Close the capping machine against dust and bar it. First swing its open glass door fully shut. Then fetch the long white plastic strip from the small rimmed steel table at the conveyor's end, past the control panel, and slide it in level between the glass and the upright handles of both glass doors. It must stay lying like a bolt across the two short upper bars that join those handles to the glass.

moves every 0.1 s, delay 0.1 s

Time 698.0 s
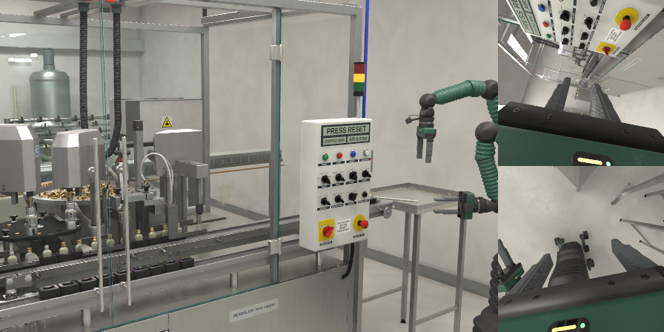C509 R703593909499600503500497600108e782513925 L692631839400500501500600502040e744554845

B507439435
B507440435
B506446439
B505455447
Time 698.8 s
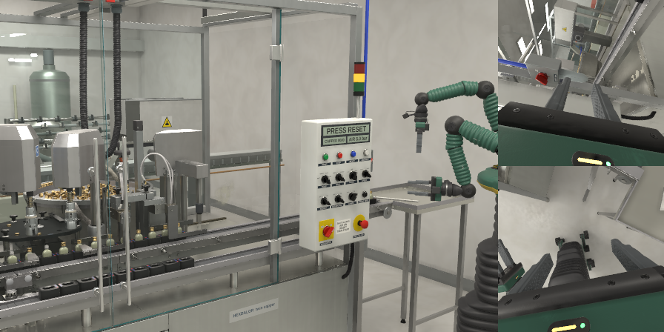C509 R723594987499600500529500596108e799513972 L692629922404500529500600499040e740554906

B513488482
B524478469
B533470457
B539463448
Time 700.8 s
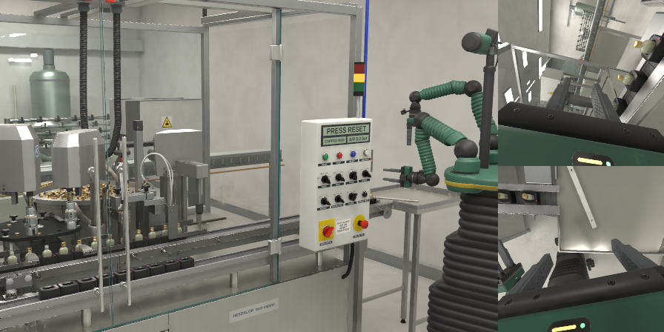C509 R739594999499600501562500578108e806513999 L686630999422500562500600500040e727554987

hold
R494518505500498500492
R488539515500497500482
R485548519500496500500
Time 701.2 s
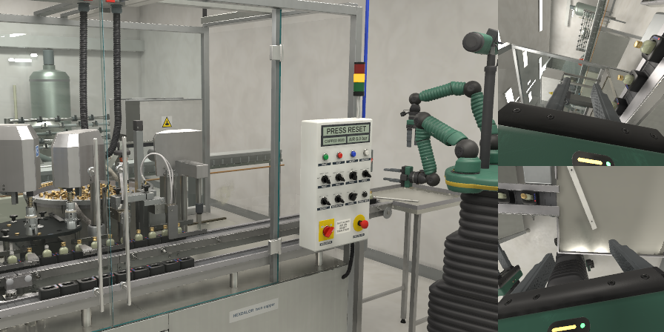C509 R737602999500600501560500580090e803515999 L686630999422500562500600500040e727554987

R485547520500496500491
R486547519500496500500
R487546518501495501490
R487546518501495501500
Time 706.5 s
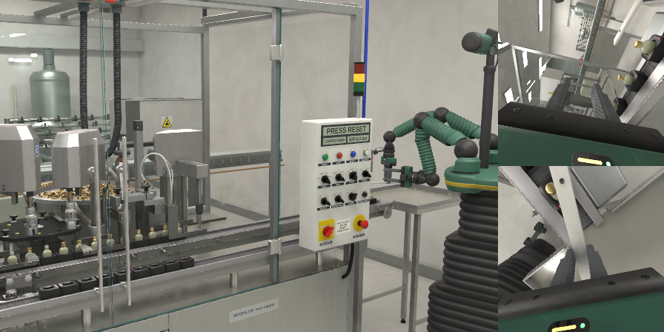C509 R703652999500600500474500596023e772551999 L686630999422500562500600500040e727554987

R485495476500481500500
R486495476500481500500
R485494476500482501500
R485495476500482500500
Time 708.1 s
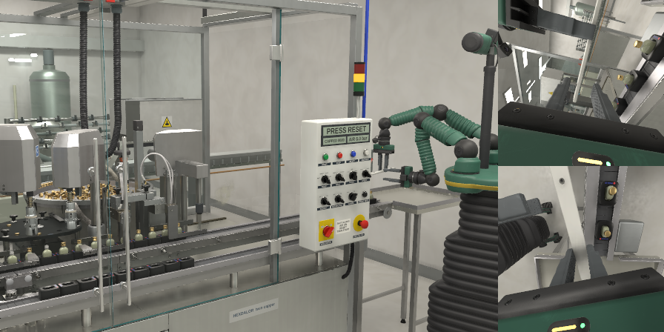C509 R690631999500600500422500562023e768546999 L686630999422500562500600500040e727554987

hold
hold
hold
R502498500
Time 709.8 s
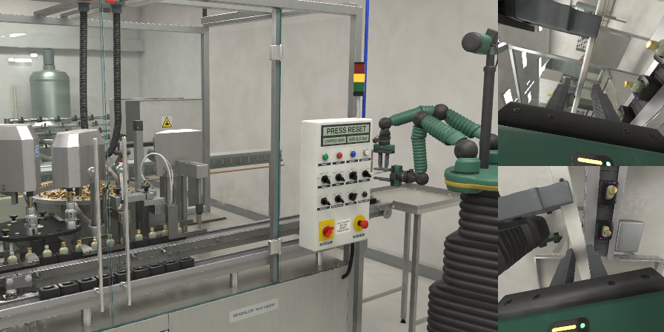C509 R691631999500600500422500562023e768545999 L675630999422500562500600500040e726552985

hold
hold
hold
R501498499
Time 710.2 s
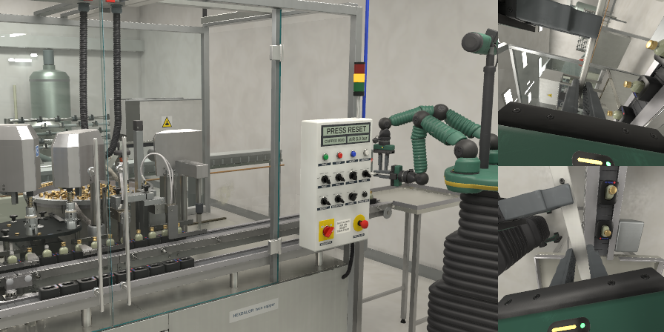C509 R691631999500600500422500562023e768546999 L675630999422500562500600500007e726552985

hold
R501498499500500500527
hold
hold
R501498499
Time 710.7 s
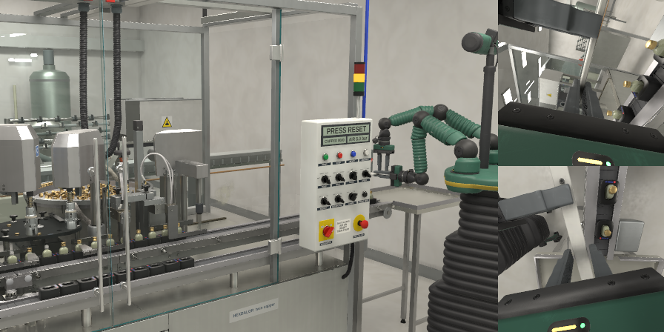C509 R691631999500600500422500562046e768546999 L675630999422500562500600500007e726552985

R501495499 L501497499
R502477500
R503459500500502501504
R506454501500505503500
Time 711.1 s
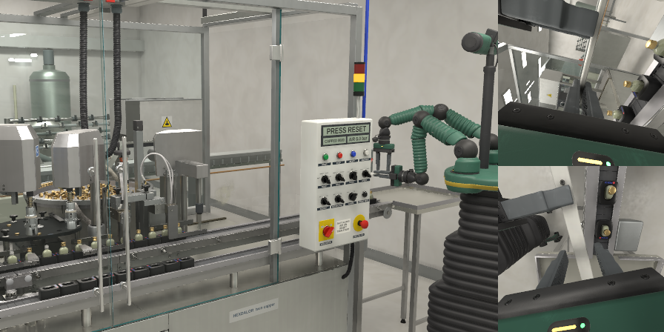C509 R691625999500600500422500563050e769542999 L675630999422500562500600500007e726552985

R510459503499509504509 L502496499
R514466505499513505500 L501486499
R515471507499516507507 L500476500
R516473507499517507500 L500470500
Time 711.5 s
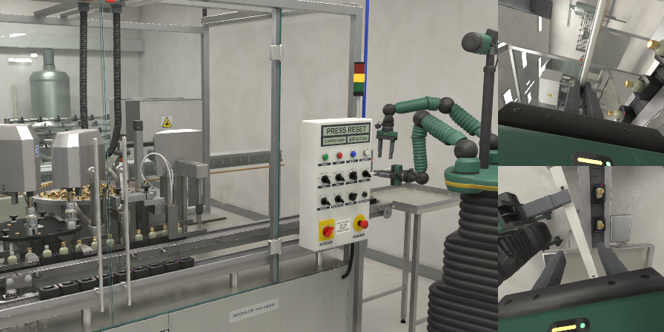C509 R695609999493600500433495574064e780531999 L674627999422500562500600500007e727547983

R517473507499517507505 L501470500
R516472507499516507500 L500470500
R515472507499516507505 L499470500
R515473507499517507500 L499469500501500500500
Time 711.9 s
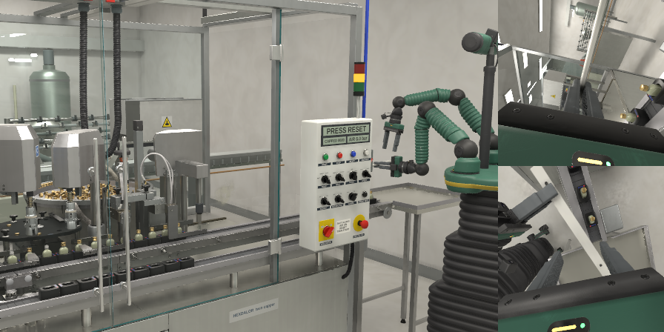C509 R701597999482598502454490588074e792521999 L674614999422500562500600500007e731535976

R516473507499517508505 L499470500
R516473507499517508500 L499470500
R516473508499517507505 L500470499
R516473508499517507500 L500469499
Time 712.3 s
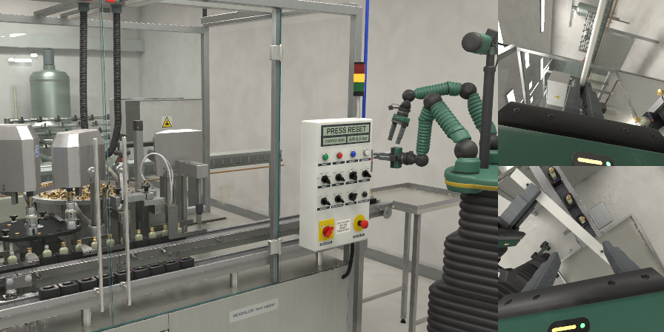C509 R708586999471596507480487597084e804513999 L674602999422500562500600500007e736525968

R516472508499517507505 L499469500
R516472508499516507500 L499470500
R516473508499516507505 L500470500
R516473507499517507500 L500470500
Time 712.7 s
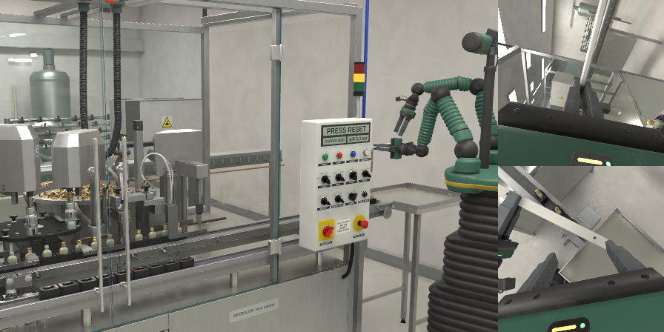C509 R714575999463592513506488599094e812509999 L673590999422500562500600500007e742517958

R516472507499517507505 L500470500
R516472508499517507500 L499472499
R517473509499516507505 L499474499
R517473509499516507500 L500480500
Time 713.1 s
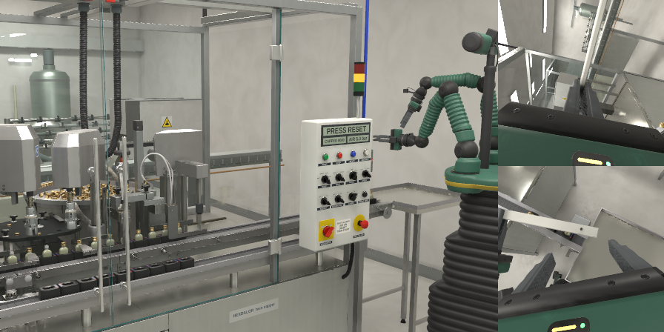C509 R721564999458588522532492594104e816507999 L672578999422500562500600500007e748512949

R517473509499517507505 L501486500
R516474508499516507500
R515476507500515506500e501501480
R511482505500511505500 L500498499
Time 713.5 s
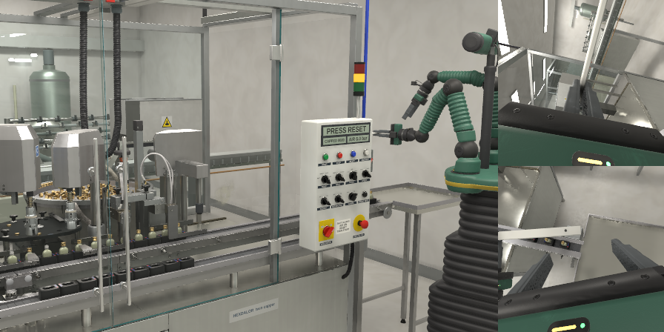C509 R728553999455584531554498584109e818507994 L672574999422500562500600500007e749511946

R507488503500507503500
R504493501
R502497500500501500500
hold
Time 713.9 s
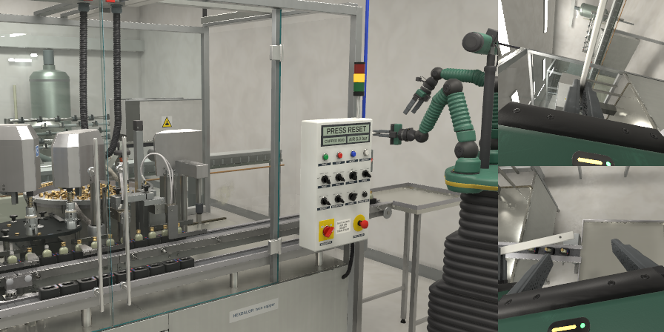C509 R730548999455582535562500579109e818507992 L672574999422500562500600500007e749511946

hold
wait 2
L502498499
L503498500
hold
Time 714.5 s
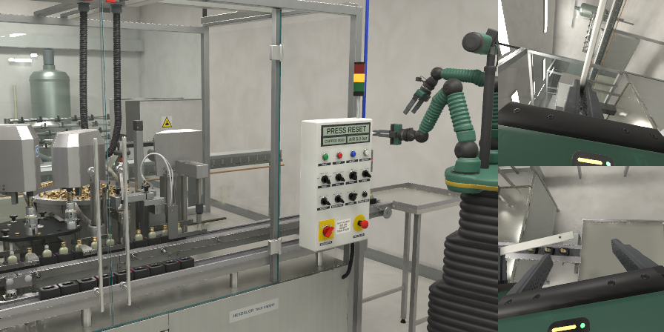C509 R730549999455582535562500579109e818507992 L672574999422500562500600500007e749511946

hold
hold
B499500500
B496503499
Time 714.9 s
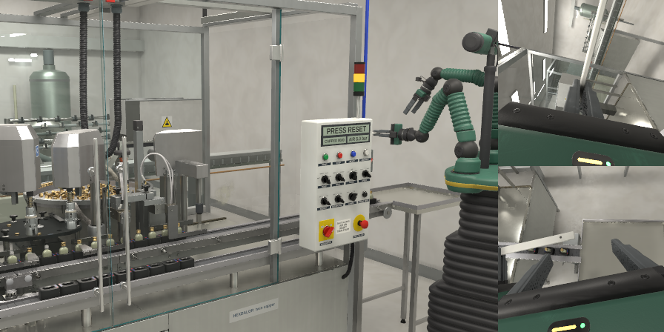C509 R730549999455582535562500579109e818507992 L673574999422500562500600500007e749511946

B492508498
B488513498
B484516497
B480520496
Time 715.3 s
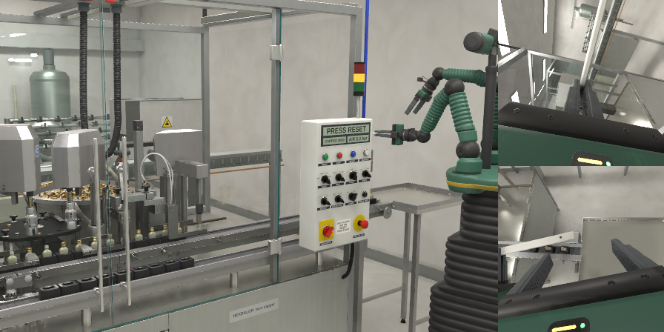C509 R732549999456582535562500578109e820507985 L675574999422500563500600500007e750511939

B476524495
B472528494
B468531494
B465534493
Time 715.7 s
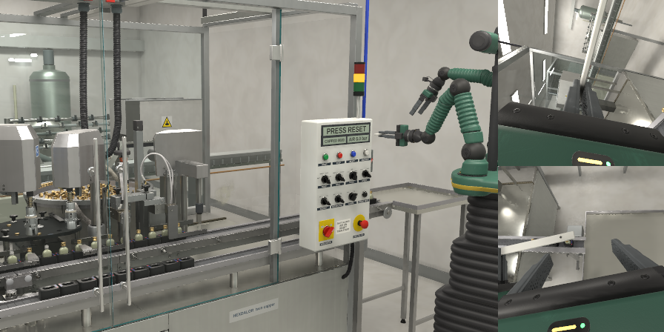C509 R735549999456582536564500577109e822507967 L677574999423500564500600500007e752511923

B463537492
B460540492
B458542492
B456545491
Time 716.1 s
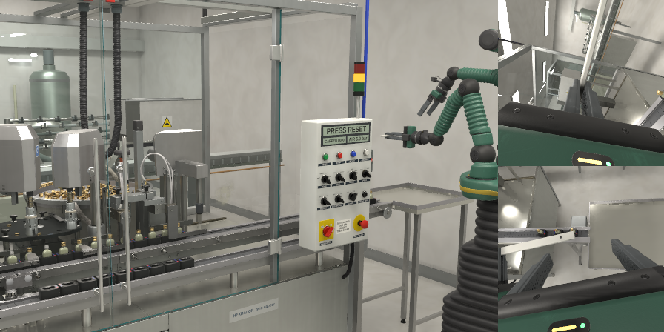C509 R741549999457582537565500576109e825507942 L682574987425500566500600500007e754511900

B454547490
B452548490
B450549490
B449551490
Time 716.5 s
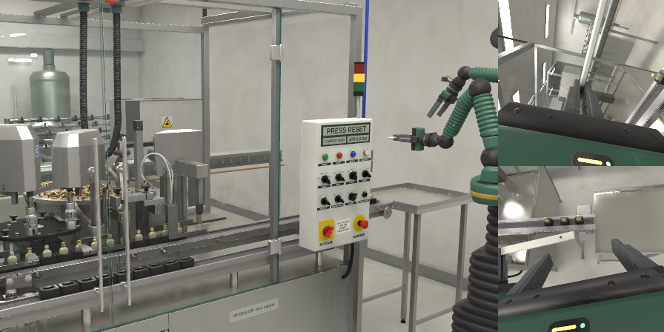C509 R746549994458582539568500574109e828507912 L686574961427500568500600500007e756511872

B449551490
B449551489
B449551489
B450551490
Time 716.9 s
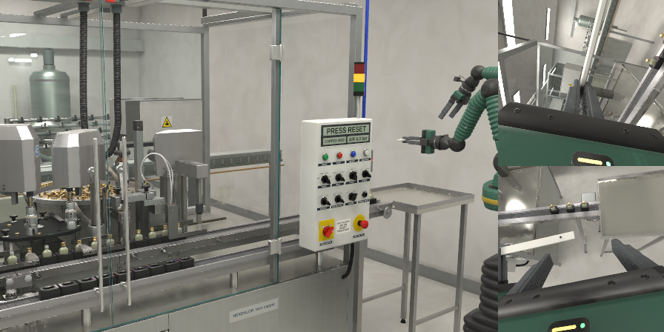C509 R751549963460582540570500571109e830507879 L690574933429500571500600500007e756511841

B451550490
B452549490
B453547491
B454545491
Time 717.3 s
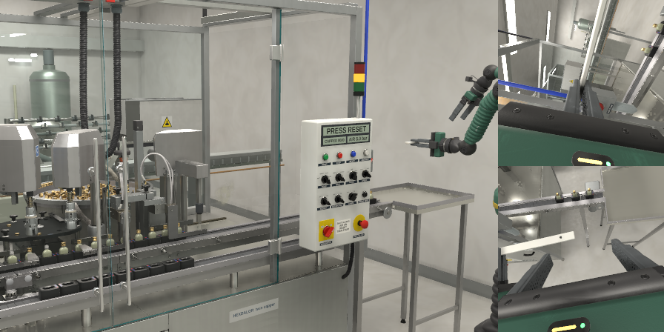C509 R754549934461582541572500569109e831507848 L692574905431500573500600500007e756511812

B457543491
B459541491
B462538492
B465535493
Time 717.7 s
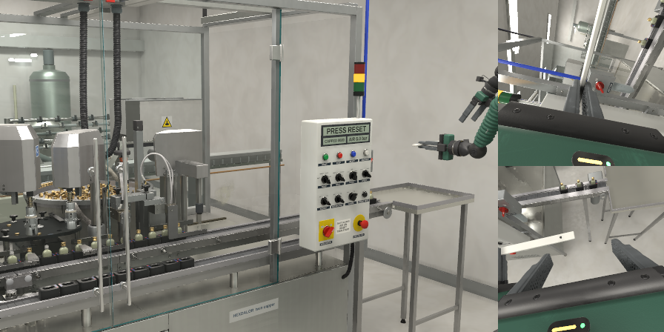C509 R757549909462582542574500567109e831507822 L694574882433500575500600500007e755511788

B468532494
B471529494
B475525495
B478521496
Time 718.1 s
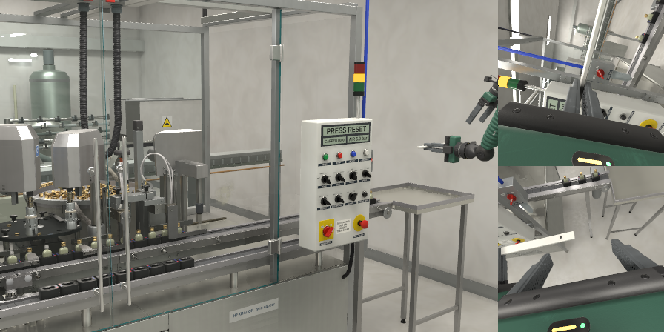C509 R757548892463582543575500566109e831507803 L694573866435500576500600500007e754511771

B482517496
B486514497
B491510498
B495505499
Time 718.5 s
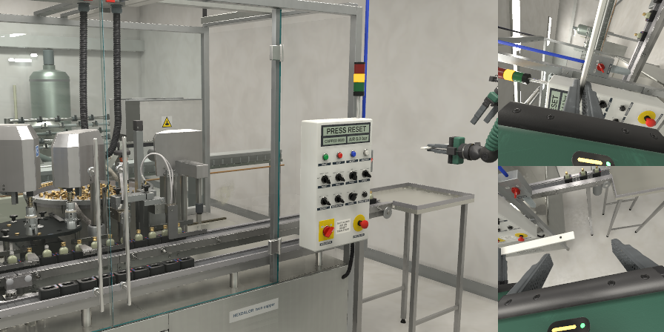C509 R758548883463582544576500565109e831507794 L695573858435500576500600500007e754511762

B498502500
B500504500
B502509500
B502515500
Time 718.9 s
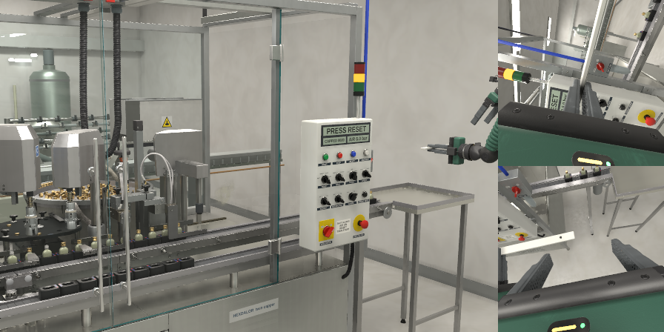C509 R758549883463582543576500565109e829507792 L694574858435500576500600500007e752511761

B502521500
B503527499
B503532499
B504536499
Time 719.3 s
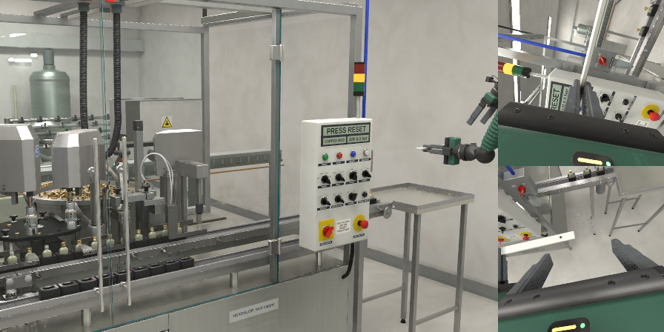C509 R749549876463582543576500565109e820507785 L685573851436500576500600500007e743511754

B504540500
B505545500
B505549499
B506553499
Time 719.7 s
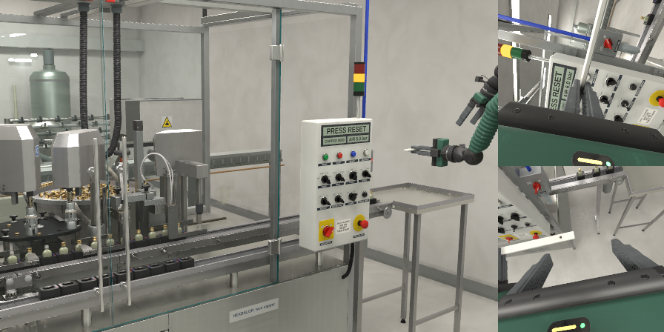C509 R732549865463582543576500565109e803507774 L668574840436500576500600500007e726511743

B506557499
B506561499
B507563499
B507566499
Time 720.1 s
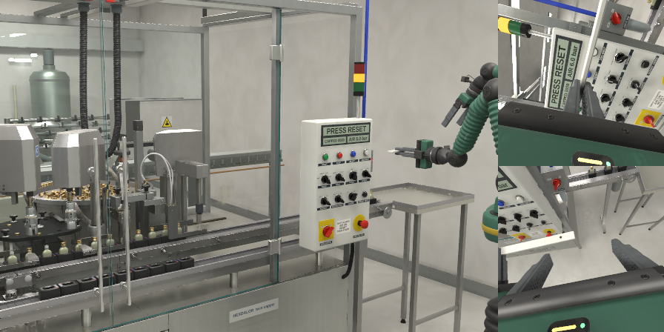C509 R710549850463582543576500565109e781507759 L647574825436500577500600500007e704511728

B507568499
B507569499
B508570499
B508572499
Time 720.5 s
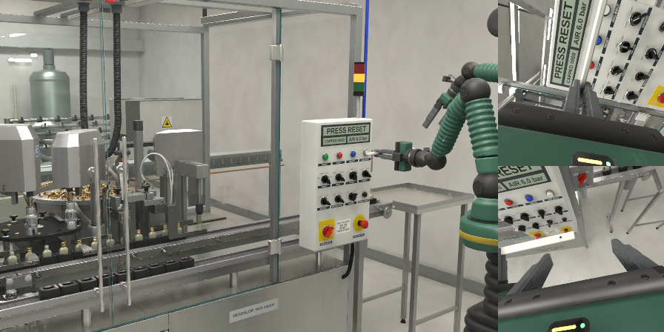C509 R685549833463582544577500564109e756507742 L621574808436500577500600500007e679511711

B508572499
B507572499
B507572499
B508571499
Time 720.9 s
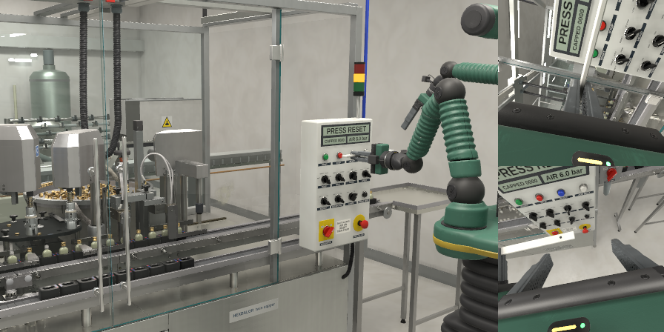C509 R658549815464582544577500564109e729507724 L594574791436500577500600500007e652511693

B508569499
B507568499
B507566499
B507563499
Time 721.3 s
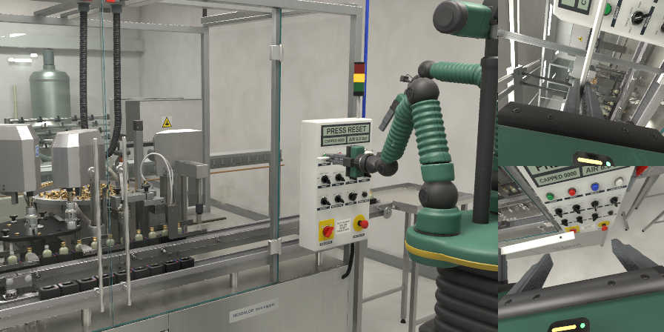C509 R633549798464582544577500564109e704507707 L569574774437500577500600500007e626511677

L502498499 B506560499
B506557499
B506554499
B505550499
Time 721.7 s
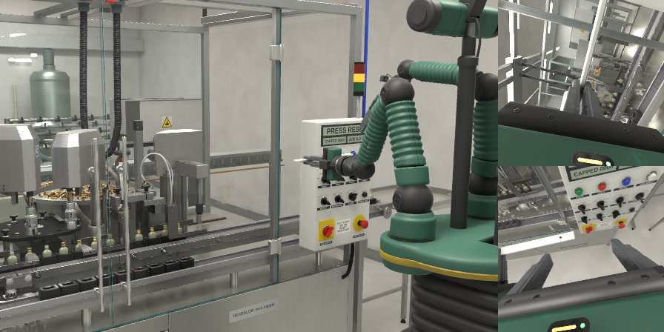C509 R611549784464582544577500564109e682507693 L547574760437500578500600500007e605511663

B504545499
B504541499
B504536500
B504531500
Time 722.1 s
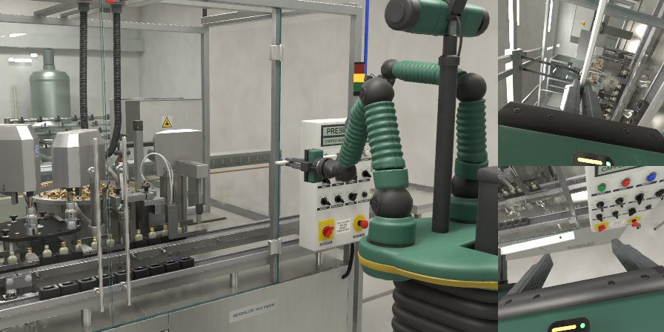C509 R596549774464582544577499563109e667507682 L532574749437500578500600500007e589511652

B503526500
B502521499
B501515499
B501510500
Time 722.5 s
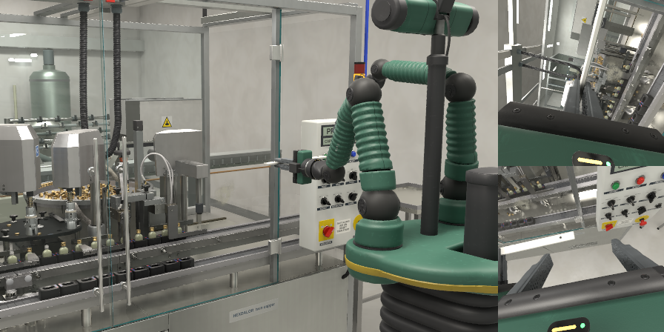C509 R588549769464582544577499563109e659507677 L524574745437500578500600500007e581511647

hold
B500503500
B501506500
B501512500
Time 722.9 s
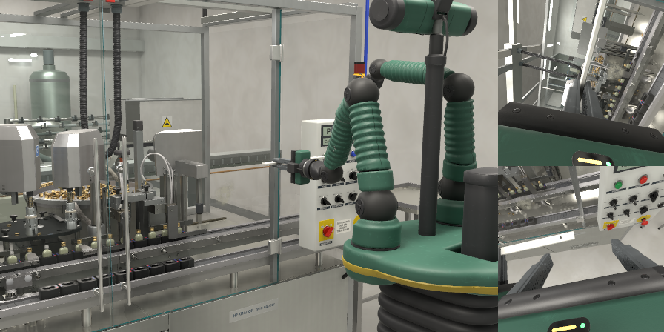C509 R587549768464582544577500563109e657507676 L523573744437500578500600500007e579511646

B502517500
B502523499
B503528499
B503533499
